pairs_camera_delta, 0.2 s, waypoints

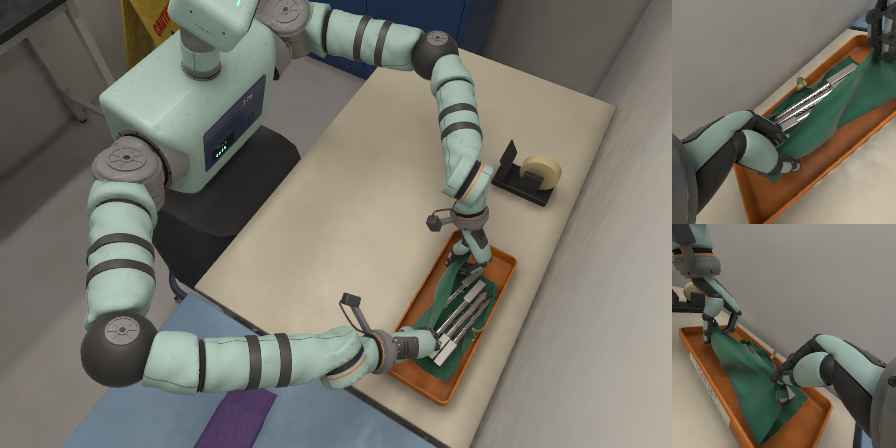R 150 187 829, 30 5 95, 95 1 -30, 0, tips 9 41 104, 17 37 103, 1 43 108. L 231 84 930, -32 51 80, -78 -62 8, 0, tips 11 -27 106, 17 -34 95, 4 -33 92. Base. Camera 883, -1 -52 -85

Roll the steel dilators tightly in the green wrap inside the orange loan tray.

R: position x=+2 y=+1 z=+0 rotation rx=-0.7 ry=+0.0 rz=+0.6 thumb thumb_x=+5 thumb_y=+15 thumb_z=-6 index index_x=-1 index_y=-9 index_z=-4 middle middle_x=+3 middle_y=-11 middle_z=-6 | L: position x=+4 y=+2 z=-4 rotation rx=-0.4 ry=+0.6 rz=+0.5 thumb thumb_x=+2 thumb_y=-8 thumb_z=-2 index index_x=-1 index_y=+1 index_z=-1 middle middle_x=+0 middle_y=+1 middle_z=+0 | base forward=+0 left=+0 turn_left=+0.0
